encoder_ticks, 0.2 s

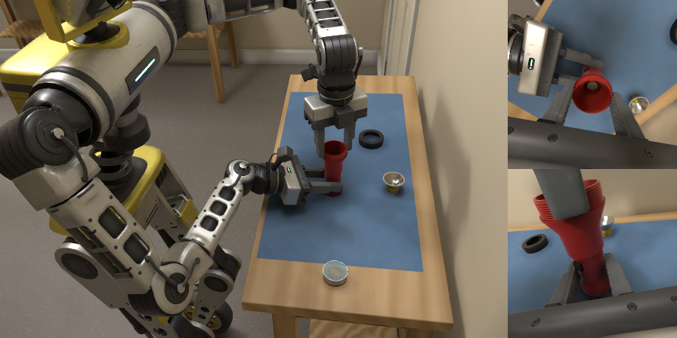R joints 29 9 -82 98 -40 -59 -103, 422 125 30, 87 42 -26, 44 -90 0, 34. L joints 91 37 -94 106 90 -86 -167, 421 124 121, 0 0 -100, 83 55 0, 50. Torso joints 431. Base. Camera 519 -628 725, -26 71 -65, 96 27 -8
2376,2149,1115,3164,1588,1376,874,34,3084,2469,976,3255,3070,1067,144,50,431,0,0,2048

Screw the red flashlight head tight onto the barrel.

2377,2149,1115,3165,1590,1375,872,0,3084,2469,976,3255,3070,1066,142,40,431,0,0,2048
